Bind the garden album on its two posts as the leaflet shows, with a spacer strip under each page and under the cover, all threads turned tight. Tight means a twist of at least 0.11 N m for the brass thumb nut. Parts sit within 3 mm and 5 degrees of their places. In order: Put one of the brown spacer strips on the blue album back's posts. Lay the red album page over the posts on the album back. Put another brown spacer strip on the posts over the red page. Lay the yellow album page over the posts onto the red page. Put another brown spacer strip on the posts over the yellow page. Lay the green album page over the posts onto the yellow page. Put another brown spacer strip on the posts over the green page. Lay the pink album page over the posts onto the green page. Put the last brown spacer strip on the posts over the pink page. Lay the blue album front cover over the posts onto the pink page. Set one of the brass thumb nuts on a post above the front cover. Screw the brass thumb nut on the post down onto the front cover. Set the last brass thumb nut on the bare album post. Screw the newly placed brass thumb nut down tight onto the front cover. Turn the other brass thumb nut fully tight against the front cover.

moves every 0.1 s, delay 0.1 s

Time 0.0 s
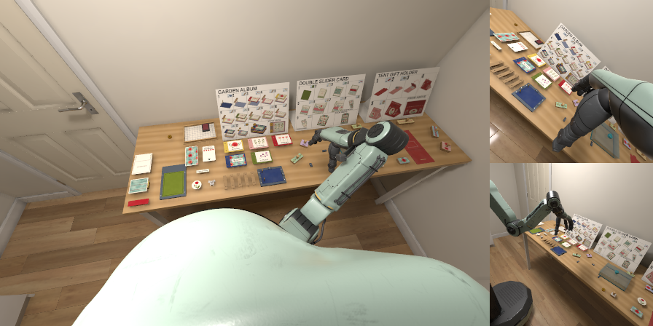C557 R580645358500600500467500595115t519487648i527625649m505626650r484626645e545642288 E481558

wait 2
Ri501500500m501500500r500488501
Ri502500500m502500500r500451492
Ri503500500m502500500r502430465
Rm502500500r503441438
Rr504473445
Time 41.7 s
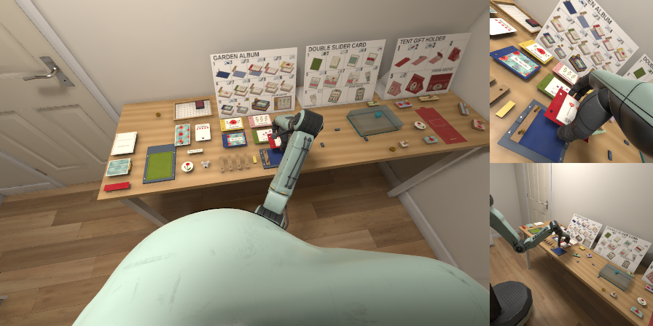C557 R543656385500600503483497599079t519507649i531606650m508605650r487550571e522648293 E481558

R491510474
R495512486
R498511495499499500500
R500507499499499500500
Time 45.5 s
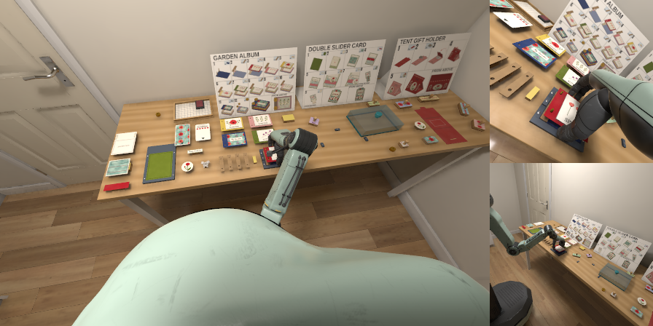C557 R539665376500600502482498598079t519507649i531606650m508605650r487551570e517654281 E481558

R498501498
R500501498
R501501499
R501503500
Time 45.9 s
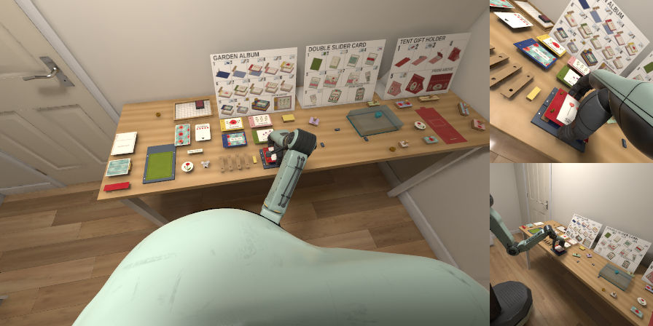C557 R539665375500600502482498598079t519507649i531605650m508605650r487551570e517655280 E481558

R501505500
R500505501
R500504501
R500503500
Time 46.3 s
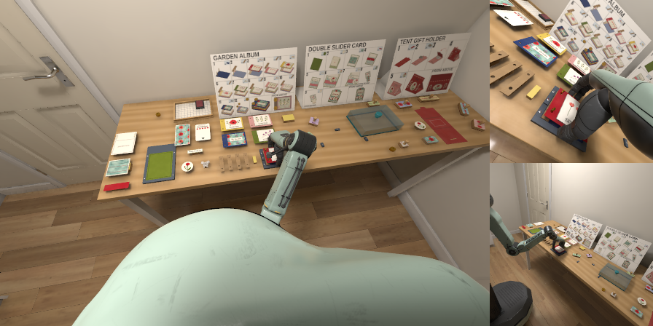C557 R539667375500600502482498598079t519507649i531605650m508605650r487551570e516655280 E481558

Rt501504500i501499500m499498500
Rt500501500i500499500m500499500
Rt500499500i500501500m500501500
hold
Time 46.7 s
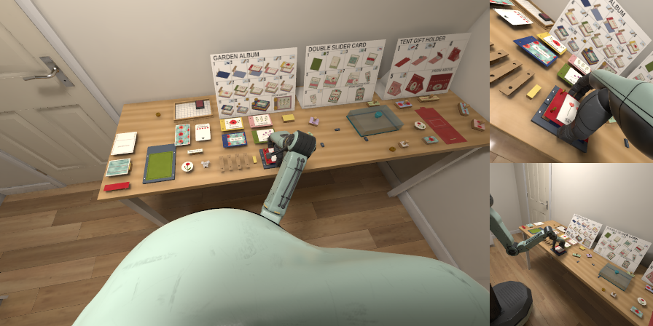C557 R539668376500600502482498598079t519507649i531606650m508605650r487551570e516655280 E481558

Rt500499500i500502500m500501500
Rt500499500m500502500
Rt500497500i500503500m500504500
Rm500504500
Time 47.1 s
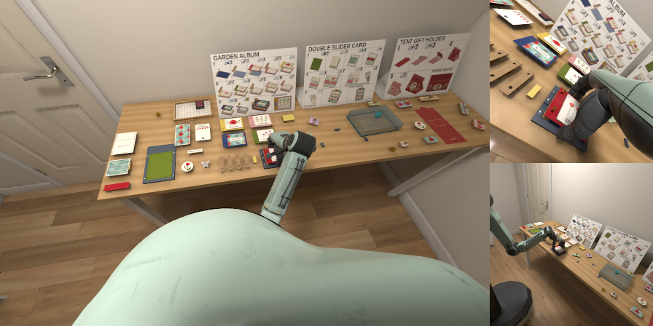C557 R539668375500600502482498598082t519505649i531607650m508606650r487551570e516655279 E481558

Rm500504500
hold
hold
Rm500502500r500499501
Rm500500501r500498505
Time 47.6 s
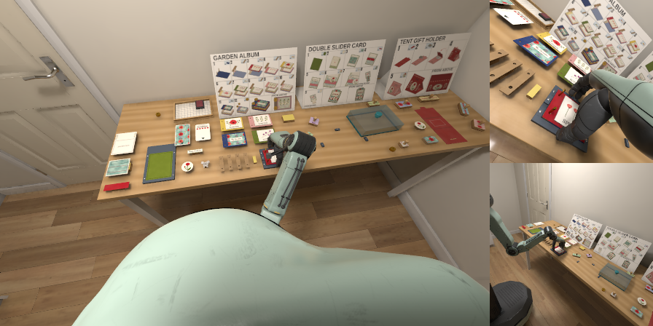C557 R539668375500600502482498598088t519503649i531609650m508611650r487551570e516655279 E481558

Rm500499500r500499506
Ri500501500m500499500r500499507
R500498500t501499500
R500492500r500500503
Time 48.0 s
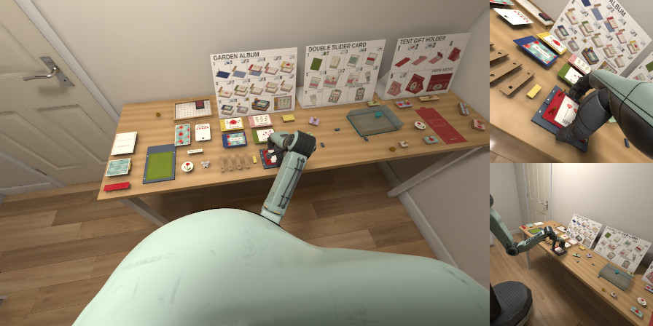C557 R539668375500600502482498598088t519503649i531610650m508610650r487549577e516655279 E481558

R499485500
R495477499r500500501
R489473498
R474481496
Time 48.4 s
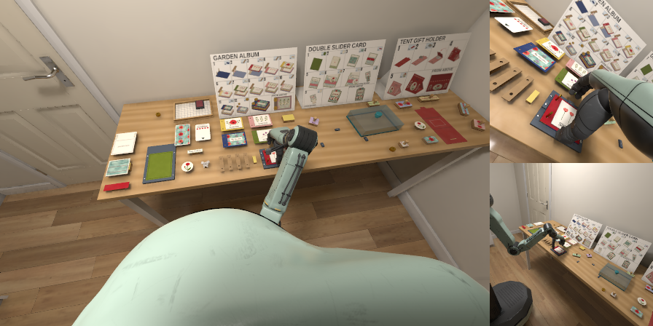C557 R537660375500600502482498598089t520502649i531610650m508610650r487549579e517654282 E481558

R460492494500501500500
R452498492
R451500491
R458503493
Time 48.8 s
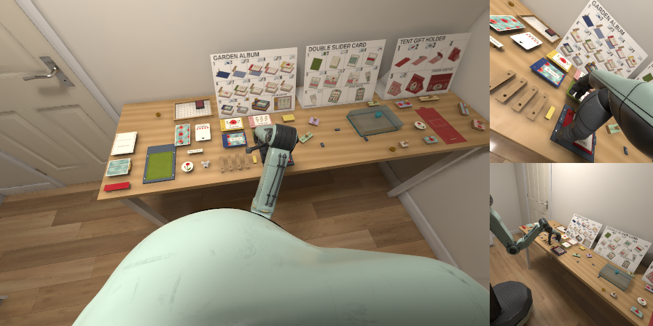C557 R520656372501600502483498599089t520502649i531610650m508610650r487549580e511655280 E481558

R468505495
R480507497500501501500
R490507498
R497505499
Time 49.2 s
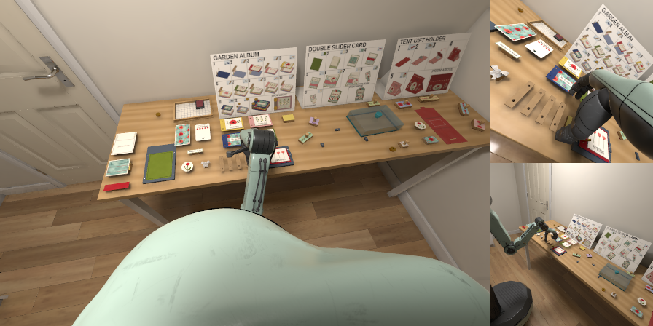C557 R507659370500600502484498599089t520502649i531610650m508610650r487549580e505657275 E481558

hold
R500500500
hold
hold
R500507500
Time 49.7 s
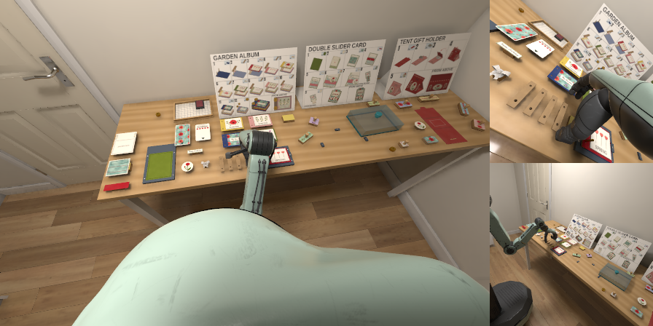C557 R507659370500600502484498599089t520502649i531610650m508610650r487549580e505658274 E481558

R500515500499499500500
R500520500
R500521500
R500517500
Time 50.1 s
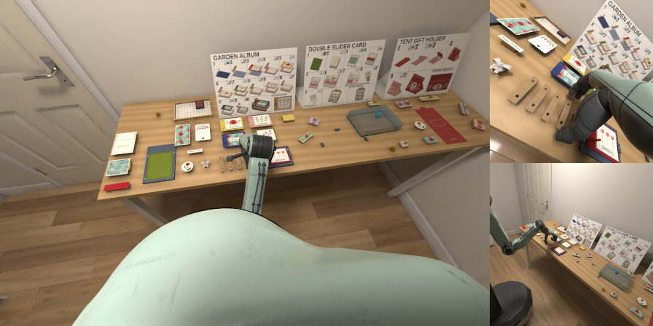C557 R507666370500600501483499599089t520502649i531610650m508610650r487549580e505658272 E481558

R500511500
hold
R500501500
hold
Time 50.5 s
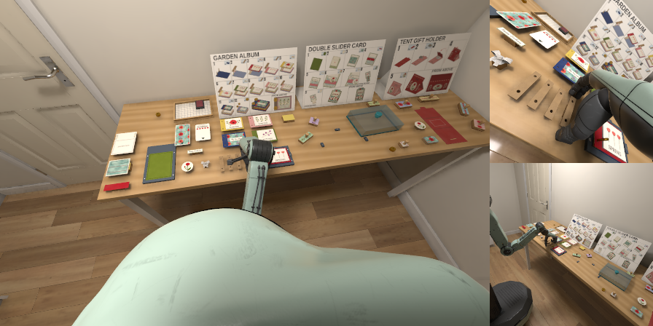C557 R507670370500600501484499599089t520502649i531610650m508610650r487549580e504659269 E481558

Rt500502500i500497500m500497500
Rt500506500i500494500m500493500
Rt500509500i500491500m500490500
Rt500501500i499500500m500499500
Rt500504500i500499500m500499500r500500499
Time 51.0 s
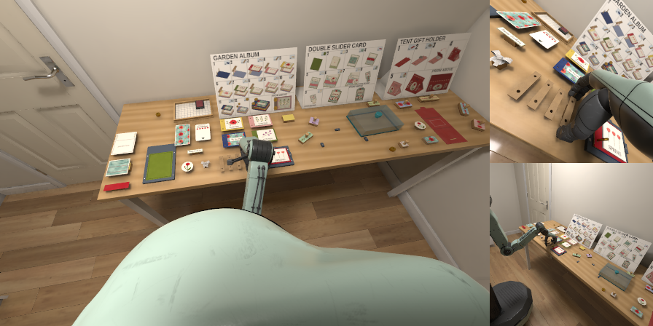C557 R507670370500600501484499599078t520506649i531604650m508604650r487549580e504659268 E481558

Rt500507500i500499500m500498499r500500496
Ri500497500
Rt500507500i500496500m500495500r500500496
Rt500507500i499495500m500495500r500500497
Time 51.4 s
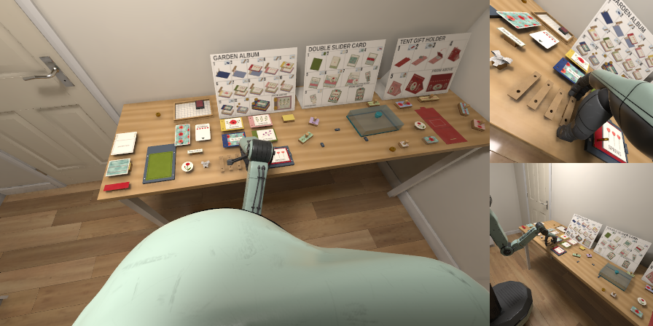C557 R507670370500600501484499599078t520508649i531605650m508605649r487549576e504659268 E481558

Rr500500497
Rr500501497
hold
Rt500508500r500501497
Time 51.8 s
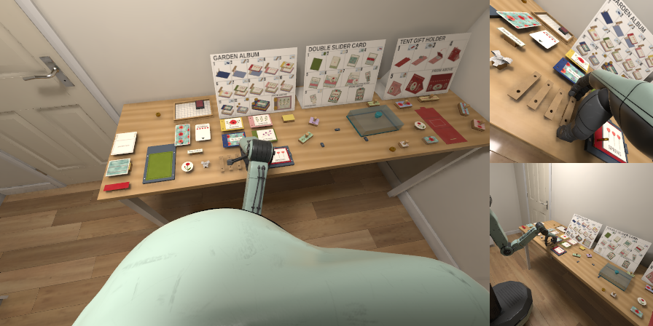C557 R507670370500600501484499599078t520507649i530604650m508604650r487549572e504659268 E481558

R500497500
R500491500r500501497
R501482500
R504473501
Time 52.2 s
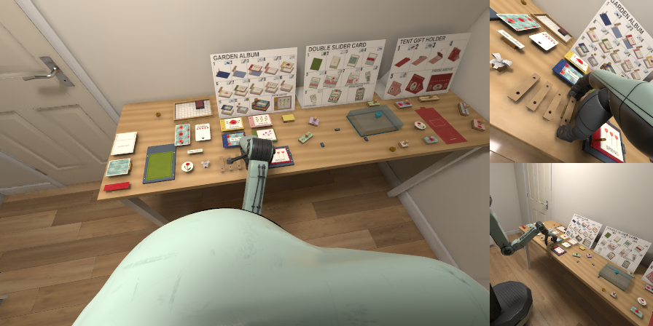C557 R507668370500600502484498599078t520507649i530604650m508604650r487550569e504659269 E481558

R513471502i500496500r500501499
R527477504
R537486506
R540495507500500500500
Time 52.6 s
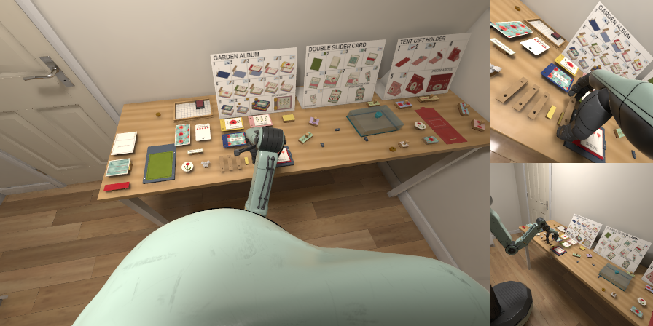C557 R515657371500600502484498599077t520507649i531604650m508604650r487551568e508656278 E481558

R535502506
R526508504
R515510502
R506510501
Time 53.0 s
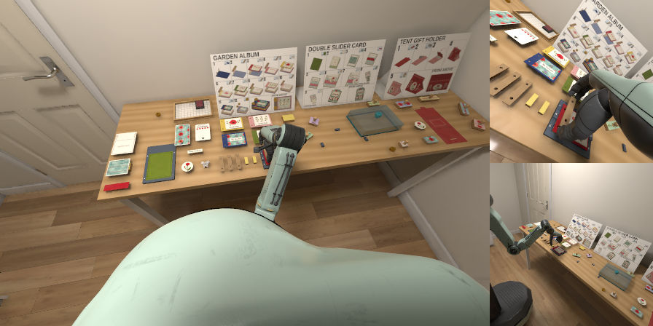C557 R529658374499600502483498599077t520507649i531604650m508604650r487552567e514655281 E481558

R501507500
hold
hold
hold
hold
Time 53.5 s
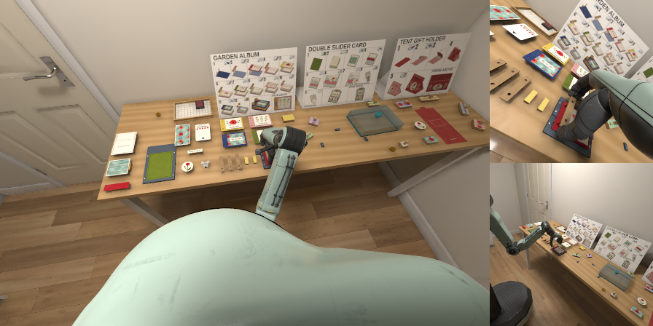C557 R530660374500600502484498599077t520507649i531604650m508604650r487552567e514655280 E481558

hold
R499501501
R499503501500499500500
R500503500
R500503500
hold
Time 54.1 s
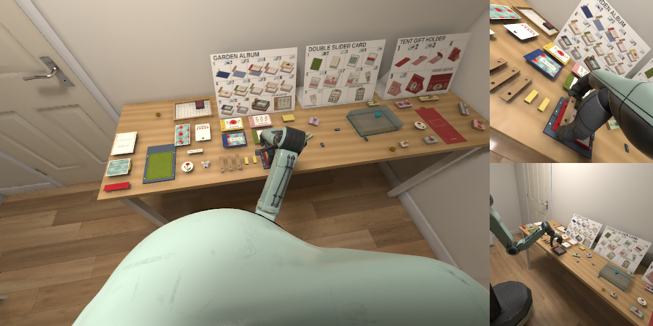C557 R530661374500600502483498598077t520507649i531604650m508604650r487552567e513655280 E481558

R499501501
hold
R499501499
R500501498
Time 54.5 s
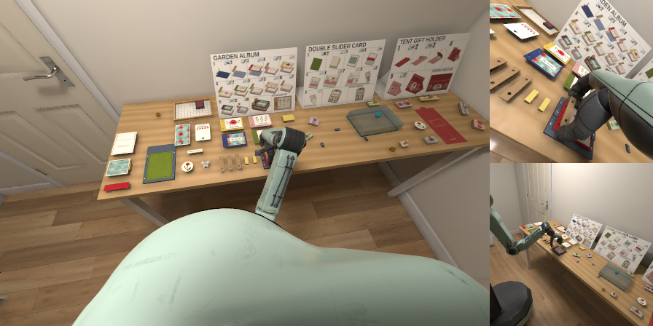C557 R529662374500600502483498598078t520507649i531604650m508604650r487552567e513655280 E481558

R501501498
R502500500
R502500502
R500500502
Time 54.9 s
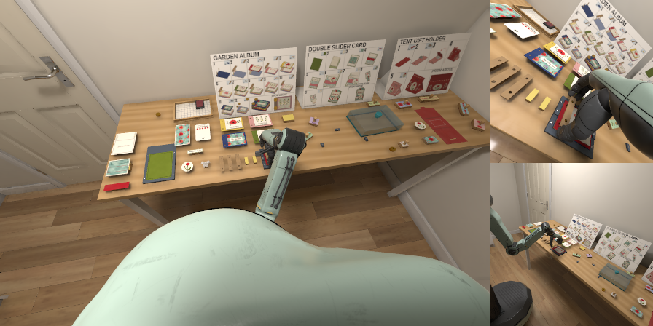C557 R530663374500600502483498598077t520507649i531604650m508604650r487552567e513655279 E481558

R498501501
R499501500
R500501499
hold
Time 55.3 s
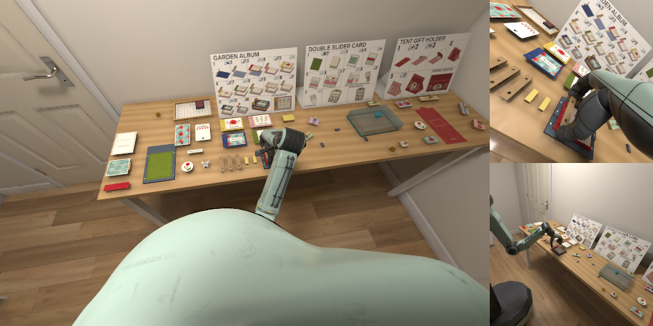C557 R530663374500600502483498598078t520507649i531604650m508604650r487552567e513655279 E481558

hold
hold
R500501500
R500503500
R499503500
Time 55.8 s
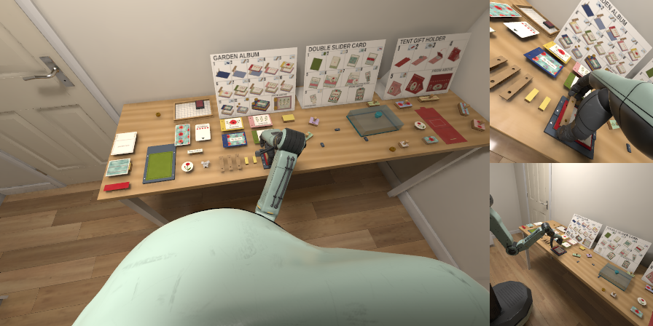C557 R530663374500600502483498598078t520507649i531604650m508604650r487552567e513655279 E481558

R498501499
R499500499t501508500i499496500
R501501499
R502501500
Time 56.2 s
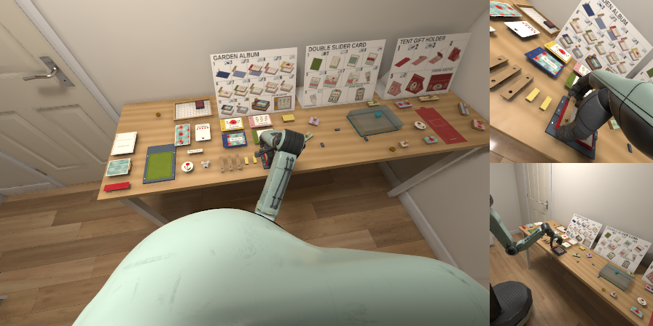C557 R529664374500600502483498598077t520507649i531604650m508604650r487552567e513656278 E481558

R502501501
R500500502
R499500502
R498500500
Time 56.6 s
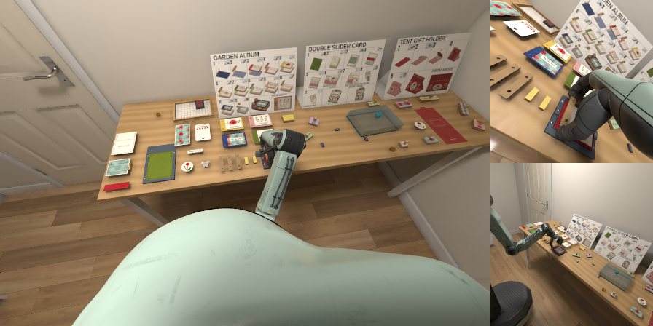C557 R530664374500600502483498598078t520507649i530604650m508604650r487552567e513656279 E481558

R498500498
R499501498
R501502499
R501505500
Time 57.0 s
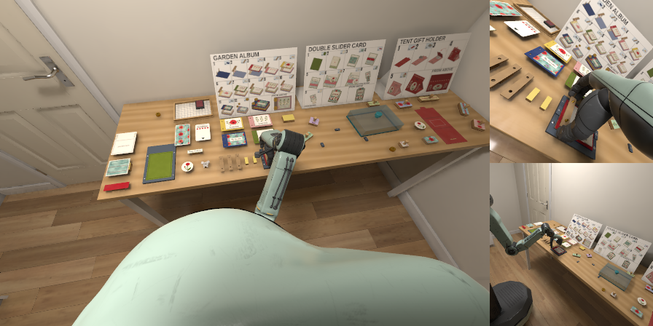C557 R529665374500600502483498598078t520507649i530604650m508604650r487552567e513656278 E481558

R501508500
R500509500
R500507501
R500504501
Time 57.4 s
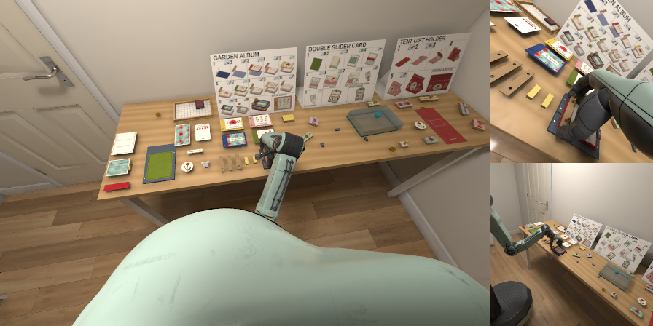C557 R530668374500600502483498598078t520507649i530604650m508604650r487552567e512656277 E481558

Rt500506500i499498500m501497500
Rt500502500i500499500m500499500
Rt500499500i500501500m500501500
hold
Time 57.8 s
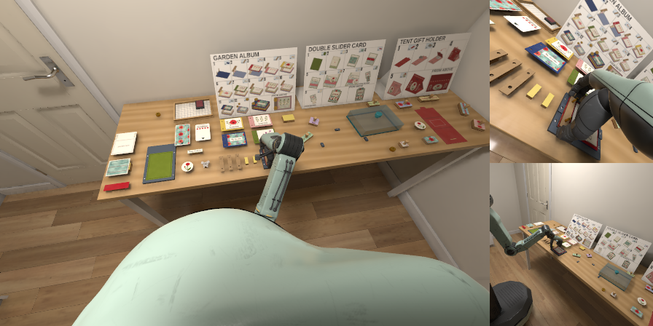C557 R530669374500600502483498598079t520506649i530604650m508604650r487552567e512656276 E481558

Rt500499500i500501500m500501500
Rt500499500i500501500m500501500
Rt500497500i500503500m500503500
Rt500496500i500505500m500505500r500499503
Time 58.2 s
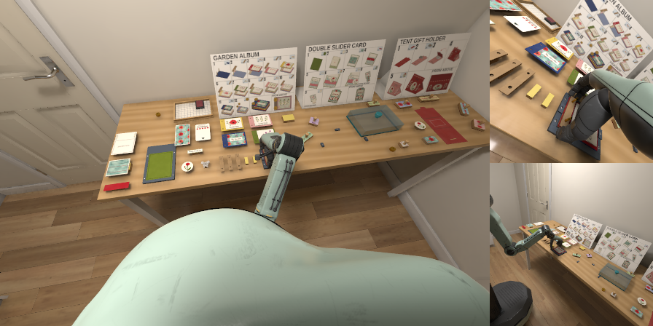C557 R530669374500600502483498598082t520505649i530606650m508606650r487552567e512656276 E481558

Rt500497500r500497507
Rr500497508
Rt499500500r500498507
Rr500500505
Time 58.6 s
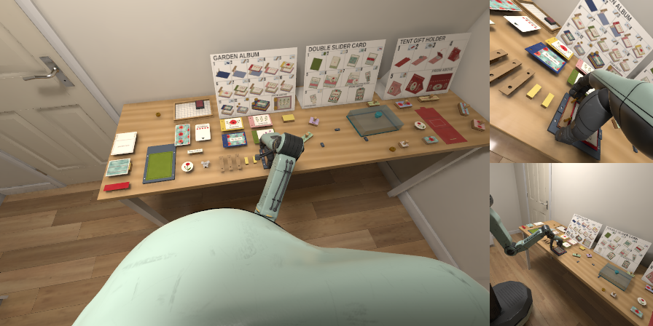C557 R530669374500600502483498598089t520502649i531610650m508610650r487548575e512656276 E481558

hold
Rr500500502
hold
R500499500r500500501
R500493500
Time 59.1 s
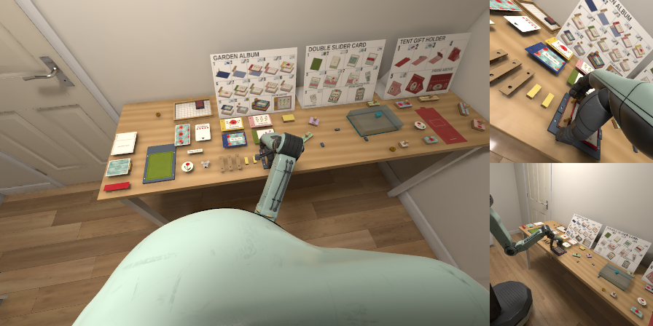C557 R530669374500600502483498598089t519502649i531610650m508610650r487548579e512656276 E481558

R499485500
R497476502
R494471507
R485479518
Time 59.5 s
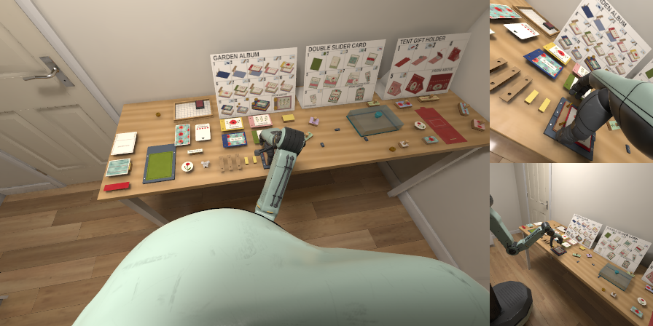C557 R529660375500600502483498598089t519502649i531610650m508610650r487548580e513655280 E481558

R475491529
R468498536500500500500
R465499540
R464499541
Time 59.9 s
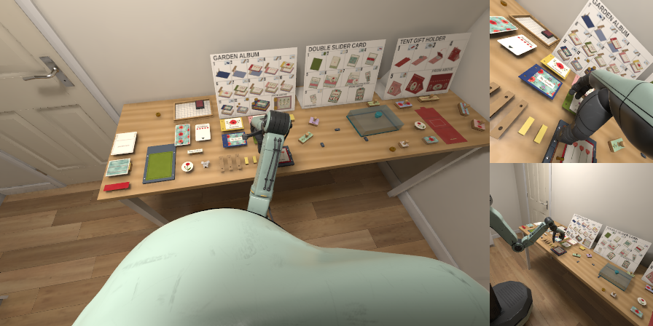C557 R517656388500600501483499599089t519502649i530610650m508610650r487548580e512651290 E481558

R464500541
R465500540
R465500540
R465500540
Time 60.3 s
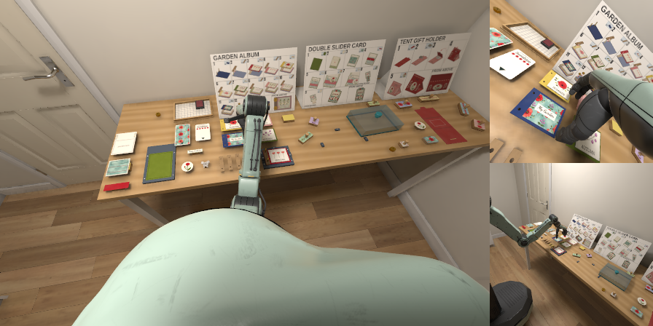C557 R501656406500600501483499599089t519502649i530610650m508610650r487548580e506645303 E481558

R467500538
R472502532
R478504525
R487506516
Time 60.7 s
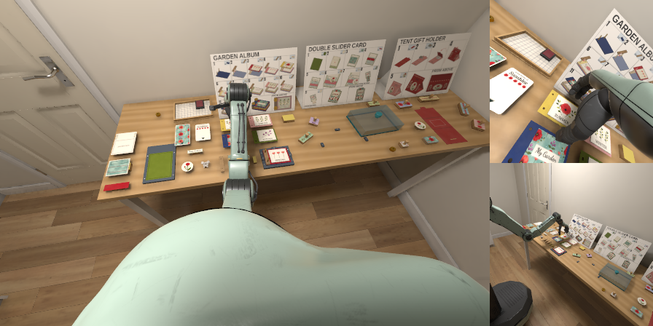C557 R488657422500600501483499598089t519502649i530610650m508610650r487548580e500637314 E481558

R494507508
R499506502
R500502500501501500500
hold
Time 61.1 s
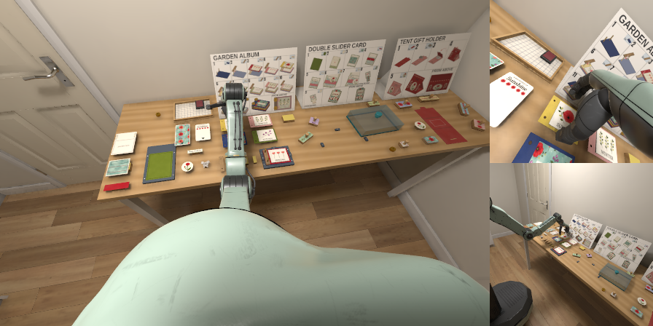C557 R485659425500600502483498599089t519502649i530610650m508610650r487548580e498635316 E481558

R500500500
hold
hold
R501507500
R501514499
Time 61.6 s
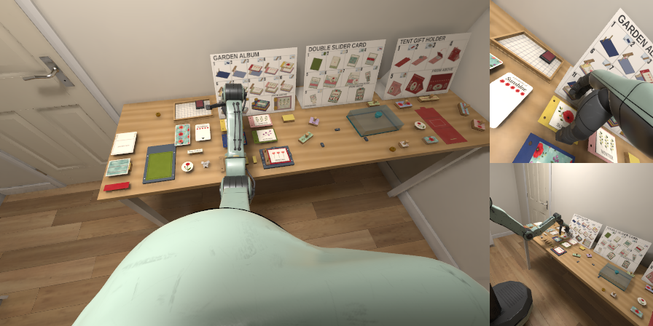C557 R485659425500600502484498599089t519502649i530610650m508610650r487548580e498636316 E481558

R502519499500500501500
R502519499
R501516499
R500510500
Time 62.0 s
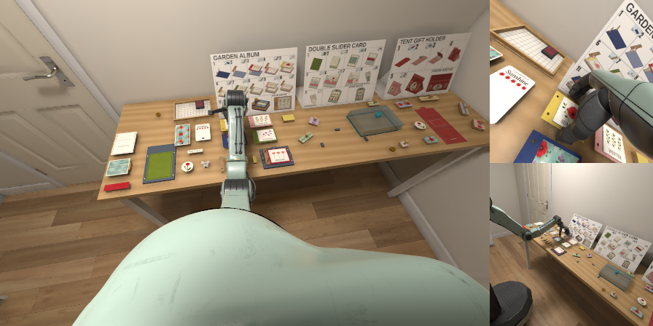C557 R486667425499600502484498599089t519502649i530610650m508610650r487548580e499638313 E481558

R500504500
hold
hold
Rt500504500i500496500m500497500
Rt500507500i500493500m500493500
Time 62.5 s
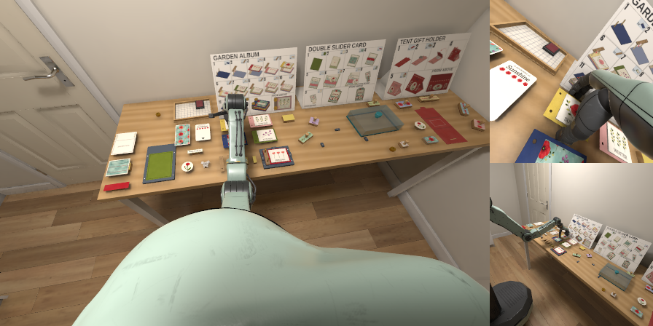C557 R486669425499600502484498599089t519502649i530610650m508610650r487548580e499638313 E481558

Rt500510500i500490500m500490500
Rt500505500i500495500m500495500
Rt500502500i500499500m500500499
Rt500507500i500499500m500499499r500500498
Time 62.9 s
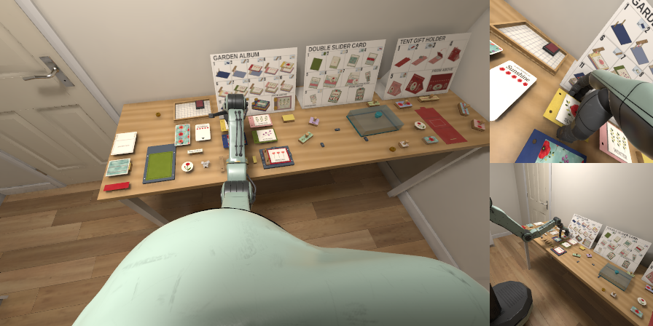C557 R486669425499600502484498599079t519506648i531604650m508604650r487548580e499638313 E481558

Rr500500496
Ri500497500m500497500
Ri500496500m500496500r500500496
Rr500500497
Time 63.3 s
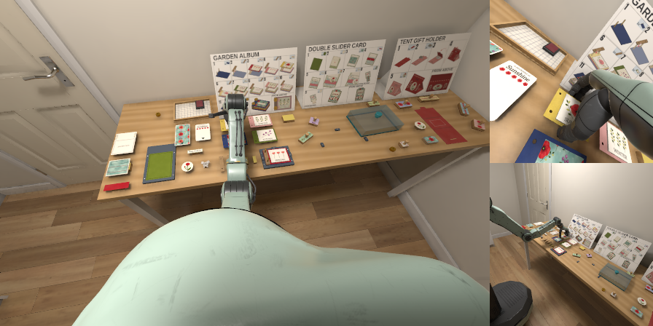C557 R486669425499600502484498599079t519507648i531605650m508605649r487548576e499638313 E481558

Rr500500497
Rr500501497
hold
R500497500
